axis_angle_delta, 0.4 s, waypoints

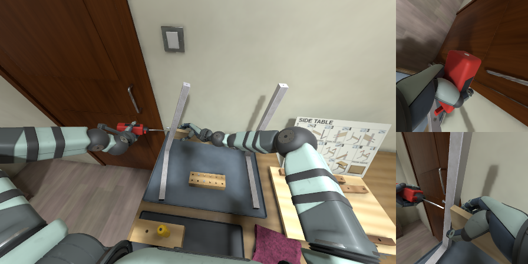R 567 139 192, -16 86 -48, 92 30 23, 50, tips 13 8 104, 18 70 105, 3 71 105, -11 70 102. L 563 358 241, 100 -6 2, -4 -37 93, 11, tips 18 -26 101, 18 -51 104, 3 -46 101, -10 -54 101. Base. Head 6 48. Camera 135 10 700, 67 6 -74, 10 -100 0

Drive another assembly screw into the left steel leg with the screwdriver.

right position: 0.6 -0.2 0.6; rotation: 0.03 -0.40 0.91 3.1; gripper: 6.3; thumb: 0.0 -0.6 0.0; index: 0.0 0.7 0.0; middle: 0.0 0.7 0.0; ring: 0.0 0.7 0.0
left position: 0.0 0.0 0.1; rotation: -0.04 1.00 0.03 0.2; gripper: 0.0; thumb: 0.5 -3.7 -2.0; index: -0.3 3.3 -1.6; middle: 0.0 0.4 -0.2; ring: 0.0 0.6 -0.2
base: 0.0 0.0 0.0
